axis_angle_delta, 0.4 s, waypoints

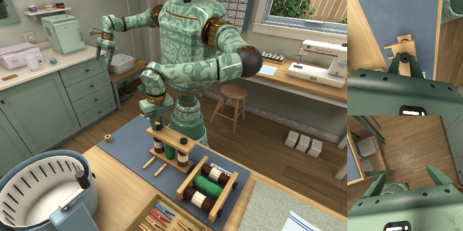R 434 -270 220, 43 8 -90, 19 -98 0, 110. L 451 346 165, 1 0 -100, -99 12 -1, 25. Base. Camera 728 829 650, -46 -64 -62, -81 59 0

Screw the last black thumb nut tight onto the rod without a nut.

right position: 0.0 0.0 0.0
left position: 0.0 0.1 0.0; rotation: 0.01 0.00 -1.00 51.0; gripper: 0.0
base: 0.0 0.0 0.0
